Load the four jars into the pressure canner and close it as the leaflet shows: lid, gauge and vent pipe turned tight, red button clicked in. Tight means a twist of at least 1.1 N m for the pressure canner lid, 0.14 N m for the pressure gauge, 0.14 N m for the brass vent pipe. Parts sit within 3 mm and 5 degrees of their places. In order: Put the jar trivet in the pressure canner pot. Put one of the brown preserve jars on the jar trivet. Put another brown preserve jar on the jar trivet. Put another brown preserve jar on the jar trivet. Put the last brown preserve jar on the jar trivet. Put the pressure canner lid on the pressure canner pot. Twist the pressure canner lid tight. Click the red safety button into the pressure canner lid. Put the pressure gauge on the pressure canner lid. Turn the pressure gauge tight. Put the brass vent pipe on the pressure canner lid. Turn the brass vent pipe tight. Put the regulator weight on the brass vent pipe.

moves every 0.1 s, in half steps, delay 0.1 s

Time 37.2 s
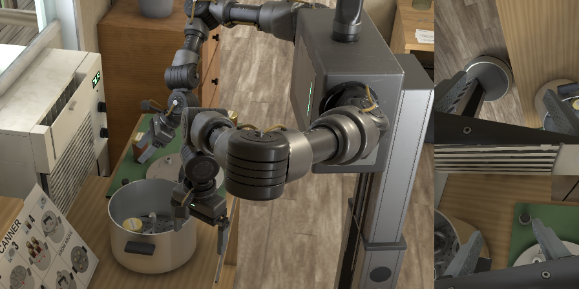C534 R443785661438578491486500599071e492692721 L492741515501600500420500559110e516651463

R501510612501520490500e555500560
R503512614501520486500
R503514614501518484500
R503516610499518482500
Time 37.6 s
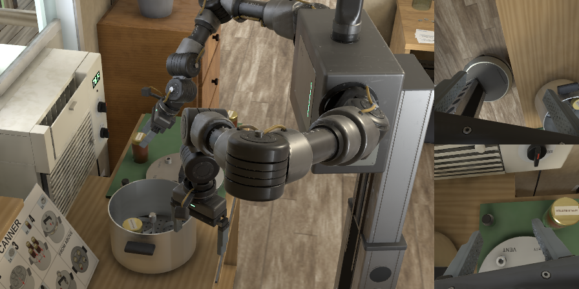C534 R443788688445584501501500600071e505690736 L492741515500600500420500559110e516651463

R498526600499516484500
R489540583499514486500
R483548560501510490500e487514487
R480544532
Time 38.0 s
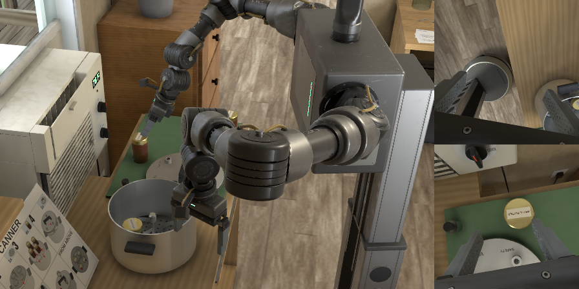C534 R442793706454589505511501599071e508691738 L492741515500600500420500559110e516651463

R485530511500502498500
hold
hold
hold
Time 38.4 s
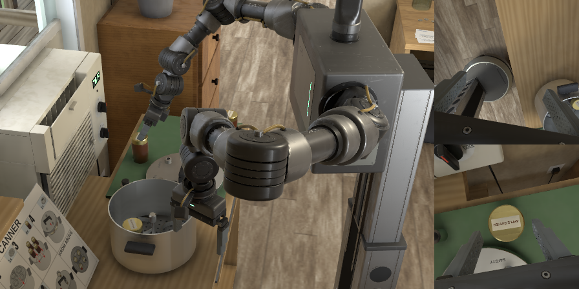C534 R439800710457590506514500599071e505693735 L492741515501600500420500559110e516651463

hold
R492514501
R484528501
R482534501
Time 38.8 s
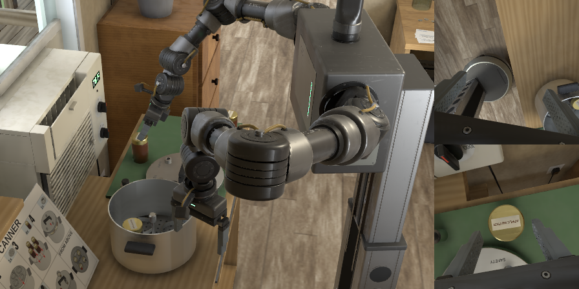C534 R439800710456590506514500599071e505694735 L492741515500600500420500559110e516651463

R486532503
R488524501
R492518503
hold
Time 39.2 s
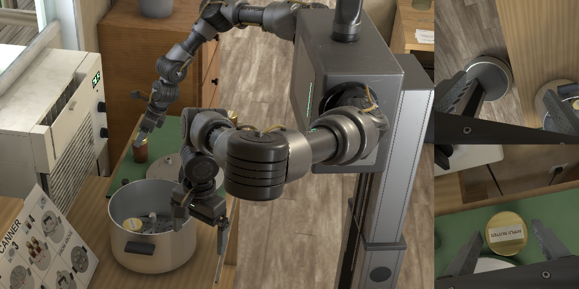C534 R435807710456590506514500599071e502699731 L492741515501600500420500559110e516651463

hold
hold
R500500500500500500460
R500500500500500500460
R500500500500500500460
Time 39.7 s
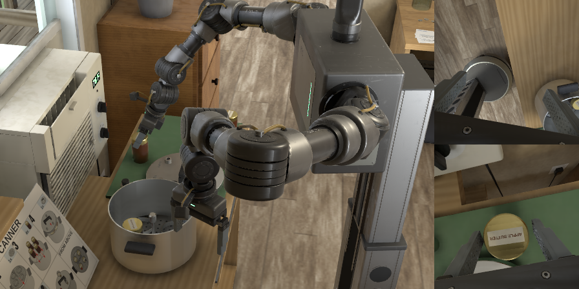C534 R435808711456590506514500599071e502699730 L492741515500600500420500559110e516651463

R500500500500500500460
R502500500500500500490
R502500500500500500490
R502488500500500500490
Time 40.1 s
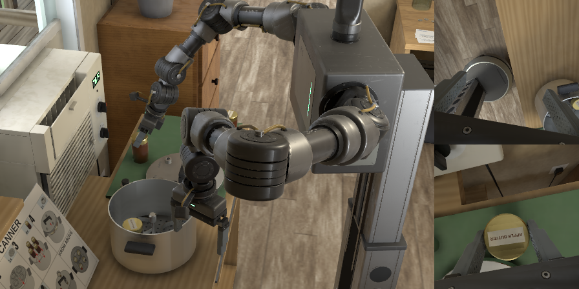C534 R435808710456590506514500599057e502699730 L492741515501600500420500559110e516651463

R500466500
R498436496
R501410492500498500500
R504402474e505442516
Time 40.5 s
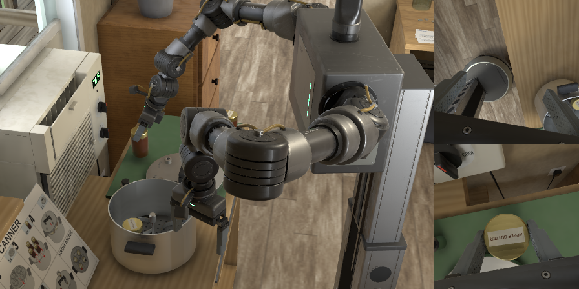C534 R435800710457590506514500599057e503696733 L492741515501600500420500559110e516651463

R506408447500498500500e494444504
R508426423
R508444405500498500500
R510460395
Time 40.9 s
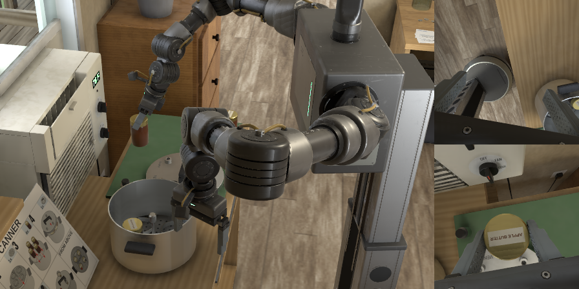C534 R437781696457590505512500599057e501684732 L492741515501600500420500559110e516651463

R512466395500498500500
R513466393e447484440
R513468393500496500500e444480432
R513468393e444480426
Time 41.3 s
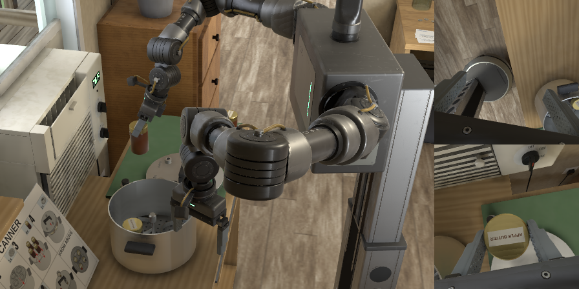C534 R439775674457590504510500599057e490681721 L492741515500600500420500559110e515651463

R513470393e445484418
R511472393500498500500e449486412
R513478393e450488406
R513484393500498500500e456490399
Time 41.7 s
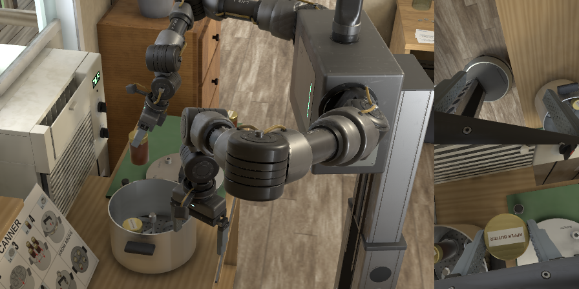C534 R442770652457590504509500600057e479678703 L492741515501600500420500559110e516651463

R515490390e459494393
R514494397500498500500e470498398
R512496399e476500400
R513498415500498502500e483500411
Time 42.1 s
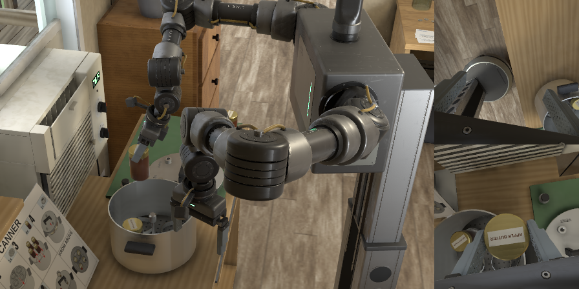C534 R444769632457590504508500600057e473677686 L492741515501600500420500559110e516651463

R511498437e490486427
R505496465e496478454
Re498486480
hold
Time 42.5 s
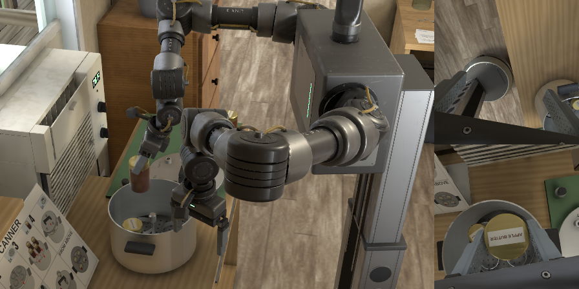C534 R446769620456590503507500600057e471675671 L492741515501600500420500559110e516651463

R500498502
hold
R500502500
R500520500
